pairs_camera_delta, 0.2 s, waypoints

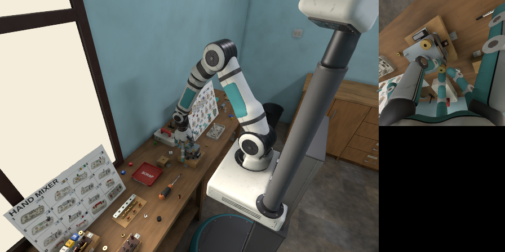R -27 122 1230, 7 73 68, -93 -20 32, 19, tips 0 -17 147, 112 -36 129, 11 15 146, -9 13 147, -112 -37 129. Base. Camera 958, 2 -80 -60

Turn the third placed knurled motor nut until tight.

position x=+0 y=-1 z=+1 rotation rx=-0.4 ry=+22.0 rz=+16.5 grip=-1 thumb thumb_x=+0 thumb_y=+0 thumb_z=-1 index index_x=+0 index_y=+0 index_z=+0 middle middle_x=+0 middle_y=+0 middle_z=+0 ring ring_x=+0 ring_y=-1 ring_z=+0 little little_x=+0 little_y=+0 little_z=+0 | base forward=+0 left=+0 turn_left=+0.0
